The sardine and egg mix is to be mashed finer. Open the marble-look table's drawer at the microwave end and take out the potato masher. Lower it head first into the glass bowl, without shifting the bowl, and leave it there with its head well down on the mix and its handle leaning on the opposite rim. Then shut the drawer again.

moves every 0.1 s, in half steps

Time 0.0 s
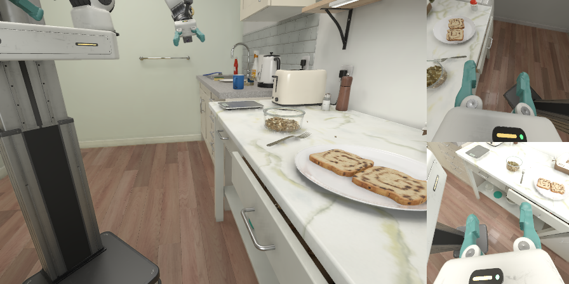C520 R425478368560550562579472446072e352390359 L480488452521552417402514484072e425397482

R499498499 L499498499
R499502499 L497500500
R497508500e500508500 L497506500e500508500
R497516500e500518503 L497516500e500518500
R499524499e500526506 L499526499e499528499
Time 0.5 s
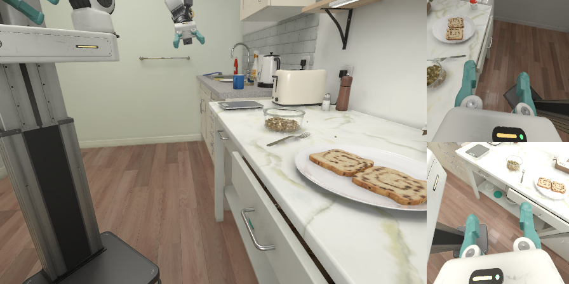C520 R425481368560550562579472446072e352392358 L480490452521552417402514484072e425398482

R500534500e500536503 L500534500e499536499
R500542500e501544501 L500540500e500542500
R497550500e498548493 L499548499e501548501
R499556499e494554479 L499556499e505552507
R499554499e495552482 L497554500e505552507
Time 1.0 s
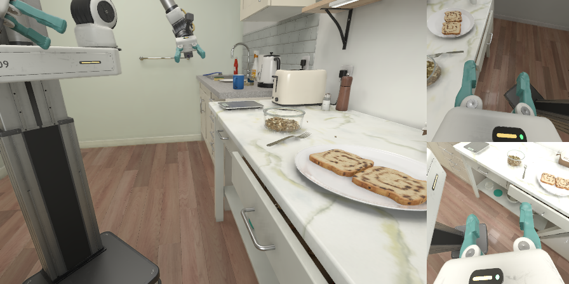C520 R426493368560550562579472445072e351403356 L480503452521552417402514484072e425409483

R499552499e496550489 L497550500e502548504
R497546500e500546500 L499544499e500546500
R497544500e501546501 L499544499e500546500
R499542499e502542507 L499542499e499544499
R499544499e500544503 L497544500e499544499
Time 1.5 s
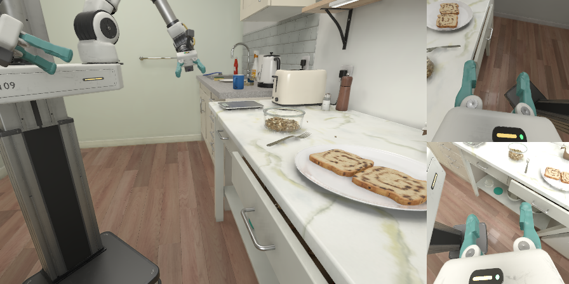C520 R425504368560550562579472446072e351415355 L480514452521552417402514484072e426421484

R499546499e500546497 L497544500e500546500
R499544499e499546499 L499544499e500544500
R499542499e502544504 L499542499e500544497
R499544499e500546503 L500544500e500546500
R497544500e500544503 L499542501e499544499
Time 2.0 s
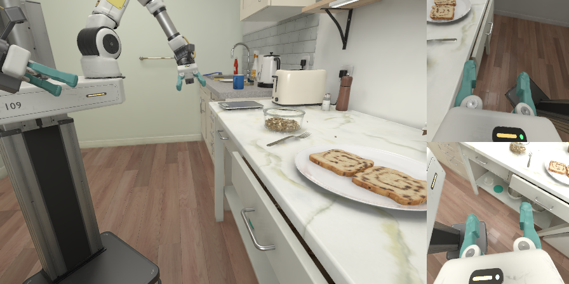C520 R425515368560550562579472446072e351426355 L480524452521552417402514484072e426432483

R497546500e500546497 L497544500e500546500
R497544500e500544500 L499542499e500544500
R500542500e500544503 L499542499e500544500
R499542499e500544503 L500542500e500544500
R499542499e500544503 L499542501e499544499
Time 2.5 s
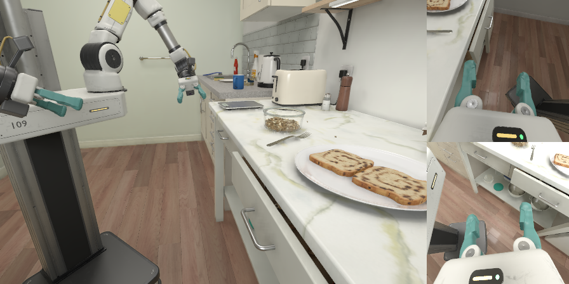C520 R425527368560550562579472446072e351437355 L480537452521552417402514484072e425444484

R497544500e500544500 L497544500e500544500
R500544500e501544499 L499544499e500544500
R500544500e501544499 L499544499e500544500
R499542499e500544503 L499542499e499544499
R497542500e500544503 L497542500e499544499
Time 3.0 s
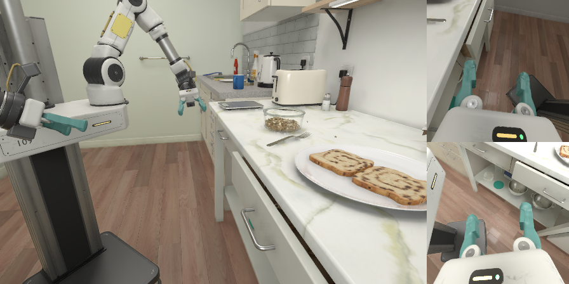C520 R425538368560550562579472446072e351448355 L480548452521552417402514484072e426455484

R497542500e499544501 L497542500e499544499
R497544500e500546500 L500544500e500544500
R499546499e500546500 L500544500e500546500
R500544500e501546501 L499542499e499544499
R500540500e502542510 L499538499e497542495
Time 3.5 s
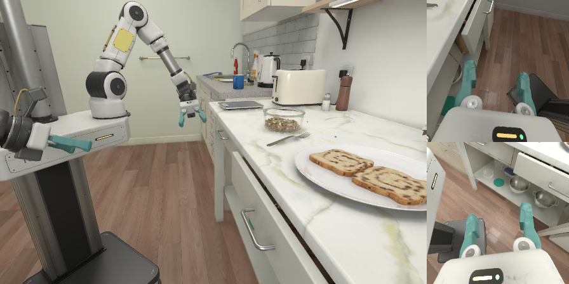C520 R426549368560550562579472446072e351459355 L480559452521552417402514484072e425466483

R499532499e507536525 L499532499e495538490
R497522500e506526521 L499524501e495528493
R499514499e502516510 L499514501e497516497
Re500506497
hold
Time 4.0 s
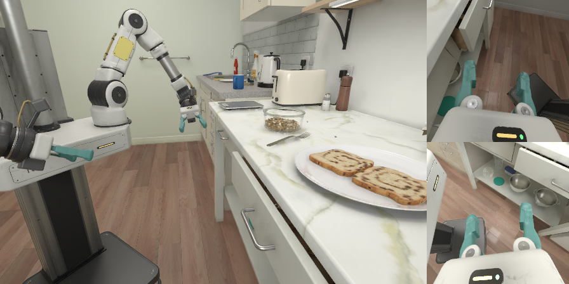C520 R425553368560550562579472446072e352465359 L480563452521552417402514484072e425472482

hold
hold
R525502496493502496460e488512468
R557506489483502493460e491522444
R588508482474504487460
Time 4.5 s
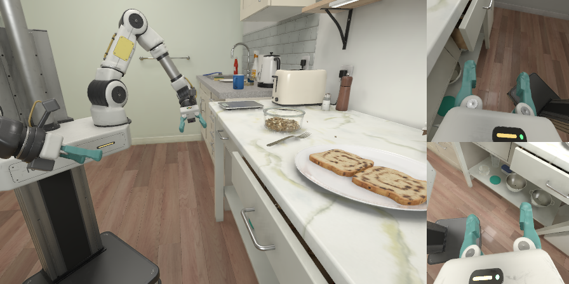C520 R433554367562552558578466447072e351467353 L480563452521552417402514484072e425472482

R606512477468506485500
R619514474465508482500
R619516474462508482464
R616518475461508481500
R613518475461508481500
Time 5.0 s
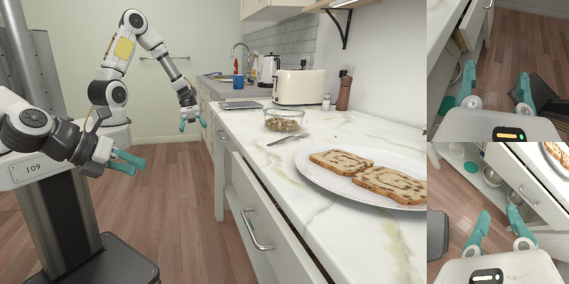C520 R461558361572557539569441458028e361478336 L480563452521552417402514484072e425472482

R608520475461510481500
R601522477461510481500
R593526476461508481500
R586528478461508481500
R580534482462508480500 L497498500
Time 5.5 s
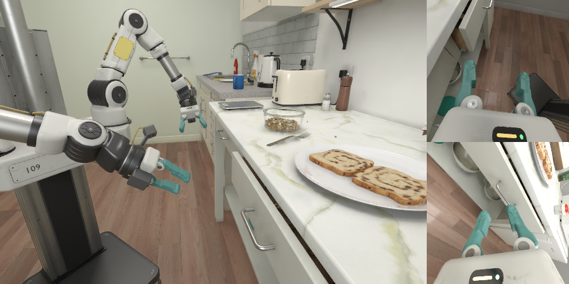C520 R485565356582555516557421477028e374506319 L480563452521552417402514484072e425472482

R571538486462508480500
R564542485462508480500
R561544485461508481500
R564550485462508482500
R567554487466508484500
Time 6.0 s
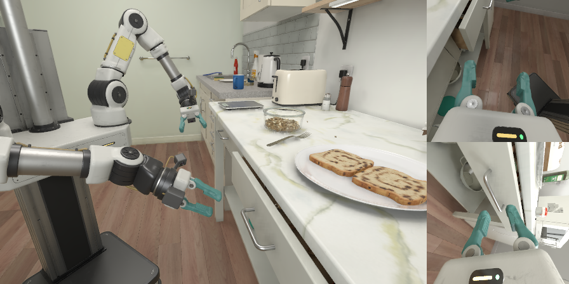C520 R502577352590544495544410501028e387528321 L480563452521552417402514484072e425472482

R562550491478504489500
R546540493490502494500
R525522496
hold
hold
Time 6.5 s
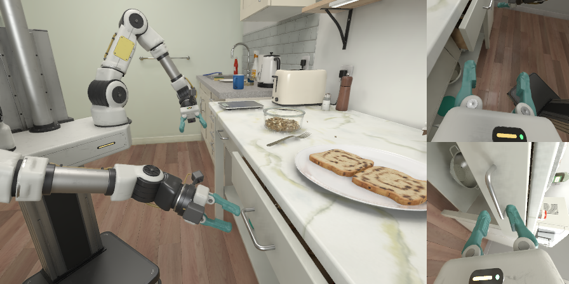C520 R511584351591540491540409507028e395537326 L480563452521552417402514484072e425472482

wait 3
R497494500
hold
hold
R499498499
hold
hold
